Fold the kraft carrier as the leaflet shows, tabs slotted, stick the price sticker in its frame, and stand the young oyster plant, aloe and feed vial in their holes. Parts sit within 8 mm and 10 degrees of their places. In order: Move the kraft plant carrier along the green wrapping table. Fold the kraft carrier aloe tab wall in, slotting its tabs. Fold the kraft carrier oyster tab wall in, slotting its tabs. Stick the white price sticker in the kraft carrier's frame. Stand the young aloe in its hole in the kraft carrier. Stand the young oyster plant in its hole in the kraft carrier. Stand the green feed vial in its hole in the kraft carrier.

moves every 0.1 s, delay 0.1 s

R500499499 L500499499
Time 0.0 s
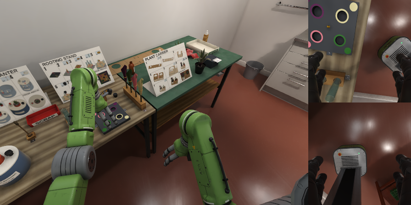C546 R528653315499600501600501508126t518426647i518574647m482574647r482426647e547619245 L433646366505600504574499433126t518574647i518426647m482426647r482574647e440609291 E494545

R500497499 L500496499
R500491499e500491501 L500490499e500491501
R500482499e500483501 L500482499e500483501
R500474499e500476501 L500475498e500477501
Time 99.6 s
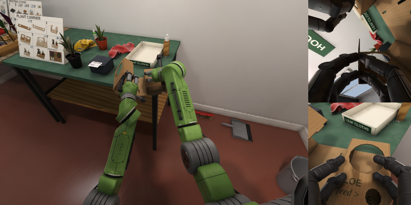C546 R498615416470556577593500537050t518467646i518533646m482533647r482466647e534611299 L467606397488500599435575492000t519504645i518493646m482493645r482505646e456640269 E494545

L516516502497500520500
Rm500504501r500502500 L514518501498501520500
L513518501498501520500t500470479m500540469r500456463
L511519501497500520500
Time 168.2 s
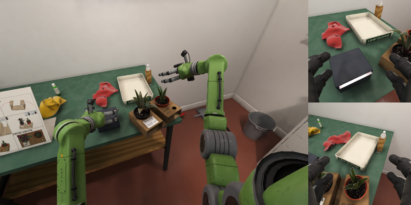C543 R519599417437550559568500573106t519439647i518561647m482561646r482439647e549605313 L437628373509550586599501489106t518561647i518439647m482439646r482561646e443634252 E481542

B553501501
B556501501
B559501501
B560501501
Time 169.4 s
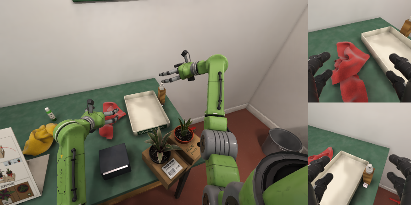C543 R519599416437550559568500573106t519439647i518561647m482561646r482439647e549605312 L437628372509550586599501489106t518561647i518439647m482439646r482561646e443634250 E481542

L500498497 B526500500
B519500501
B511500501
hold
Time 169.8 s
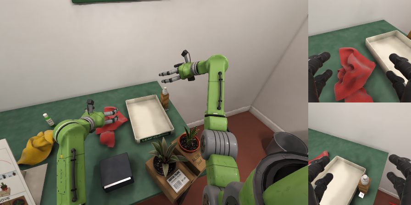C543 R519599416437550559568500573106t519439647i518561647m482561646r482439647e550605311 L437628372509550586599501489106t518561647i518439647m482439646r482561646e443634250 E481542

hold
hold
hold
hold
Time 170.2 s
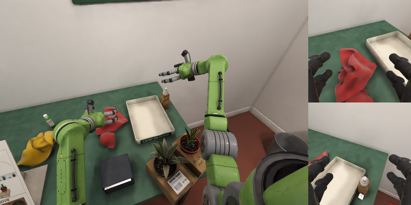C543 R519599416437549559568500573106t519439647i518561647m482561646r482439647e549605312 L437628372509550586599501489106t518561647i518439647m482439646r482561646e443634251 E481542

hold
hold
hold
hold
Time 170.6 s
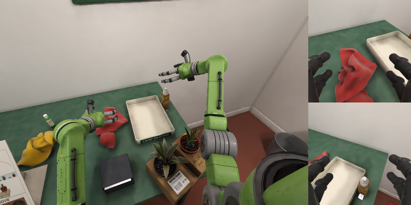C543 R519599417437550559568500573106t519439647i518561647m482561646r482439647e549605312 L437628372509550586599501489106t518561647i518439647m482439646r482561646e443634251 E481542

E505499
E525496
E557491
E592485
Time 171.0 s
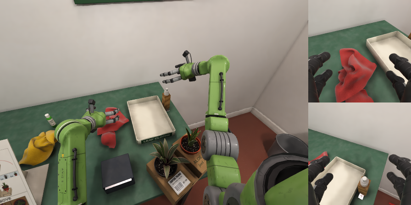C542 R523599416438550561570500572106t519439647i518561647m482561646r482439647e551605311 L440628374511550586599501487106t518561647i518439647m482439646r482561646e443634253 E482542

E618481
E628480
E620481
E595485
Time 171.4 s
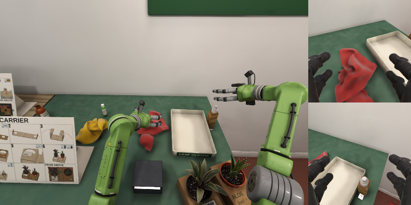C539 R597600389468550581593500537106t519439647i518561647m482561646r482439647e580606282 L504630384545550574585501448106t518561647i518439647m482439646r482561646e457635272 E506538

E558491
hold
hold
hold
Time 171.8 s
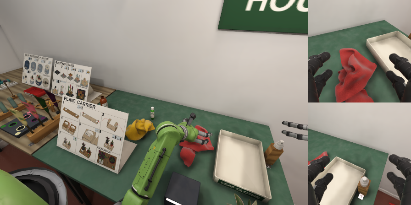C536 R643601349495550587600500505106t519439647i518561647m482561646r482439647e592607253 L553631374566550556564501423106t518561647i518439647m482439646r482561646e473636283 E525535

hold
hold
hold
L490501508500495500500t500495500i500503500m500504500r500496500e501505504
L481502518499490500500t500489500i500509500m500509500r500491500e501505505
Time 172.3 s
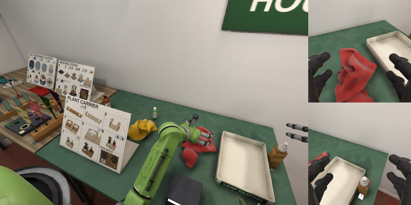C536 R644601348496550587600500504106t519439647i518561647m482561646r482439647e592607252 L554631374566550555564501423106t518561647i518439647m482439646r482561646e474636283 E526535

L472503527499485500500t500487500i500512500m500513500r500488500e500502506
L468502532499482500500i500512500m500513500r500487500
L464505535499480501500i500512500m500513500r500487500
L464505535499479500500t500497500i500512500m500513500r500488500
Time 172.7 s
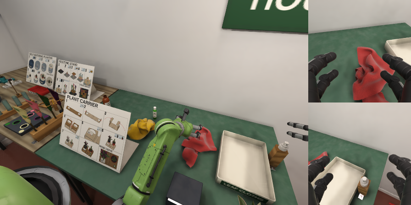C536 R644600348496550587600500504106t519439647i518561647m482561646r482439647e593606252 L542631386553551567579499438080t518548647i518451647m482453646r482547646e473636285 E526535

L464505536500479500500t500496500i500512500m500512500r500488500
L464506536500479501500t500493500i500512500m500511500r500489500
L464504536499479501500t500492500i500505500m500505500r500495500
L464504536499479501500t500490500i500505500m500504500r500495500
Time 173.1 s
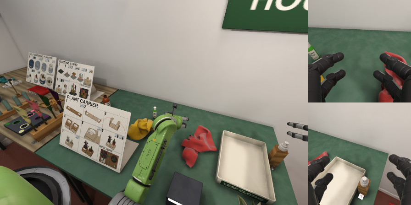C536 R644600348496550587600500504106t519439647i518561647m482561646r482439647e593607252 L527633401531552579593499463061t518542647i518465647m482467646r482534646e474634290 E526535

L464505536499479501500t500499500r500498500
L464505536500479500500t500491499i500517497m500516497r500484497
L464504536500480500500t500497500i500502500m500501500r500499500
L465504535499480501500t500495500
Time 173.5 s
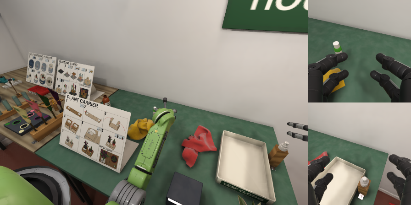C536 R644600348496550587600500504106t519439647i518561647m482561646r482439647e593607252 L513635416508554584600499491043t518534647i518474646m482475645r482525645e476631298 E526535

L470504530499483501500t500498500
L477503522500487500500
L486501512500492500500
hold
